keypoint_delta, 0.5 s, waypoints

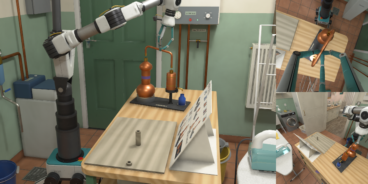R 138 349 1807, -21 97 8, 41 1 91, 5, tips 0 -15 199, 4 4 199, -4 4 199. Base. Camera 1522, 0 33 95, 100 1 0

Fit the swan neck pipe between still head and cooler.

R500520499494499488506500513t500520493i478485489m522485489 B500499500
